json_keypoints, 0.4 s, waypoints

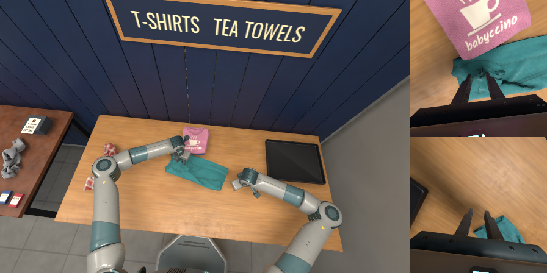R 538 -226 886, 10 -2 -100, -50 87 -7, 34. L 658 137 835, 0 0 -100, -30 -95 0, 40. Base. Camera 254 -19 1970, 47 2 -88, 11 -99 4
{"right": {"points": [525.7, -223.8, 1005.6, 551.0, -249.6, 887.9, 524.0, -202.5, 884.4]}, "left": {"points": [659.1, 136.9, 954.6, 649.4, 108.0, 834.6, 667.6, 165.7, 834.5]}, "base": [0.0, 0.0, 0.000]}

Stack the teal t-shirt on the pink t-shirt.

{"right": {"points": [525.6, -223.6, 1005.8, 550.9, -249.3, 888.1, 523.9, -202.2, 884.6]}, "left": {"points": [660.9, 135.4, 962.6, 651.7, 106.2, 842.6, 669.7, 163.9, 842.5]}, "base": [-0.1, 0.2, 0.000]}
